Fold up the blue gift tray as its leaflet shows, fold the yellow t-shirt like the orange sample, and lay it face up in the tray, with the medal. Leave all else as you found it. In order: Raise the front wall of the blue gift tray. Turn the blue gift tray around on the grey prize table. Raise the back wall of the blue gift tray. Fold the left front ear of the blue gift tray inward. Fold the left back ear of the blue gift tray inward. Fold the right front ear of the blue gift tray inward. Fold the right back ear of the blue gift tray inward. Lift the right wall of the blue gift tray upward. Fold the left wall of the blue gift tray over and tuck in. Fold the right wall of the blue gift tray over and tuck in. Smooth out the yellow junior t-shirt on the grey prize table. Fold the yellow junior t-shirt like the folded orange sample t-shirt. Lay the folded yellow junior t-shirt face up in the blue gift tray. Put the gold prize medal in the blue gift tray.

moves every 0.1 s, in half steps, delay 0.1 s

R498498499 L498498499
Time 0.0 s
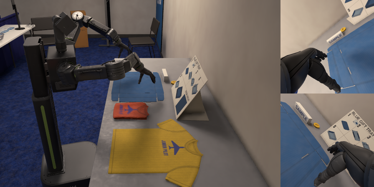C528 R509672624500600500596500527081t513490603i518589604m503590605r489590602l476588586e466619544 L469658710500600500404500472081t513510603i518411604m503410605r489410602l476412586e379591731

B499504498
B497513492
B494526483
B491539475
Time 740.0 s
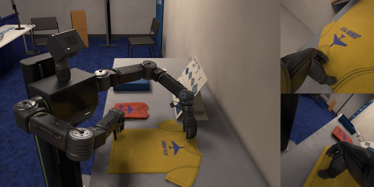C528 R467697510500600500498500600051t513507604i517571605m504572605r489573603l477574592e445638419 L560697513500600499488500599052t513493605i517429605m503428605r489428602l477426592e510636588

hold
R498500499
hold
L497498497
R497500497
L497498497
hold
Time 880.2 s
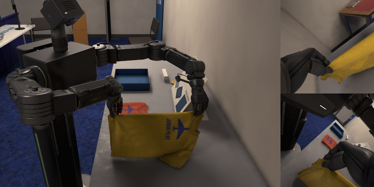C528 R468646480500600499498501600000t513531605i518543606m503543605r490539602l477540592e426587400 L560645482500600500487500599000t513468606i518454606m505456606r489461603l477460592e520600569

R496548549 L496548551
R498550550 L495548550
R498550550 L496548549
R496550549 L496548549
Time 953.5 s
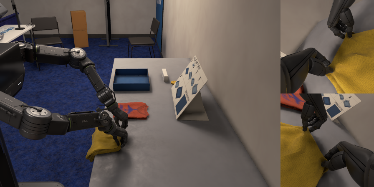C528 R475694489499600500590501544001t514531605i518545606m508545606r489538602l477540592e406620427 L474694519500600500409500540000t515468605i519455606m507456606r490462602l477460592e409615580

R526498500 L526498500
R526498500 L526498500
R524498499 L524498502
R523498501 L523498501
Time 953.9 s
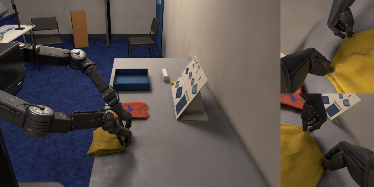C528 R480694489499600500590501544001t514531605i518545606m508545606r489538602l477540592e408621430 L479694519500600500409500540000t515468605i519455606m507456606r490462602l477460592e409616577

R523498501 L523498501
R524498502 L524498502
R524498502 L524498502
R524498499 L524498502
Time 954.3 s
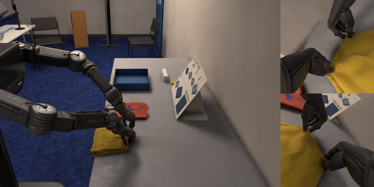C528 R484694489499600500590501544001t514531605i518545606m508545606r489538602l477540592e409621434 L483694519500600500409500540000t515468605i519455606m507456606r490462602l477460592e410617573

R524500499 L524498502
R524500499 L523498501
R524498502 L524498502
R523498501 L522498502
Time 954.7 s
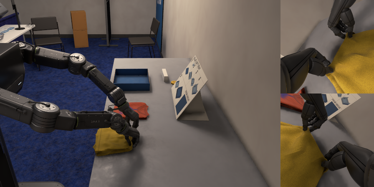C528 R489694489499600500590501544001t514531605i518545606m508545606r489538602l477540592e410623439 L488694519500600500409500541000t515468605i519455606m507456606r490462602l477460592e410620569

L514498502
R506498499
hold
hold
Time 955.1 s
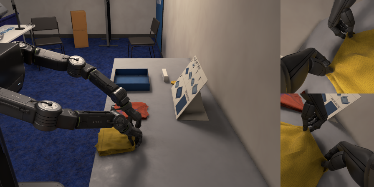C528 R492694489500600500590500544001t514531605i518545606m508545606r489538602l477540592e410624444 L491694519500600500409500540000t515468605i519455606m507456606r490462602l477460592e410622564

hold
L496498502500498500500
hold
R494498501
R493496499
hold
